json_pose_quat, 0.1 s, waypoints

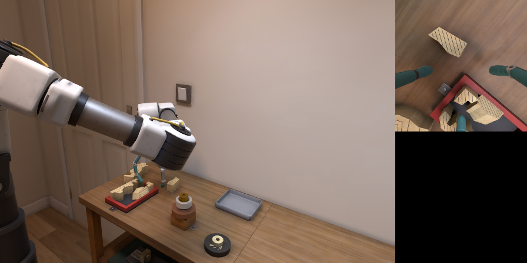R 516 -67 867, 12 1 -99, -94 -33 -12, 104, tips 0 -58 200, 50 29 200, -51 29 199. Base. Camera -67 -821 1394, 70 64 -31, 68 -73 4
{"arm": {"position": [0.516, -0.067, 0.867], "rotation": [0.041, -0.814, 0.577, -0.046], "gripper": 0.104, "thumb": [0.000, -0.058, 0.200], "index": [0.050, 0.029, 0.200], "middle": [-0.051, 0.029, 0.199]}, "base": [0.000, 0.000, 0.000]}

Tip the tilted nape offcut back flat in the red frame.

{"arm": {"position": [0.479, -0.075, 0.862], "rotation": [0.038, -0.818, 0.573, -0.044], "thumb": [0.000, -0.058, 0.199], "index": [0.050, 0.029, 0.199], "middle": [-0.050, 0.029, 0.199]}}
